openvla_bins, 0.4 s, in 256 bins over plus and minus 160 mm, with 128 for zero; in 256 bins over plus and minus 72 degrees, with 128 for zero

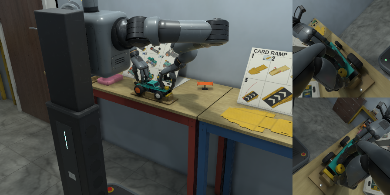R 114 -58 1563, 2 91 42, -91 -16 39, 30, tips 17 24 123, 26 70 124, 6 70 124, -13 40 66. L -34 -99 1663, 6 91 40, -66 -27 70, 29, tips 17 -24 123, 26 -70 125, 6 -70 124, -13 -40 66. Base. Camera 673, -4 -91 -41

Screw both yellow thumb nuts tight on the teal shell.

128 127 129 125 50 95 78 128 128 128 128 128 128 128 128 128 128 128 128 130 129 126 124 52 92 78 128 128 128 128 128 128 128 128 128 128 128 128 128 128 128
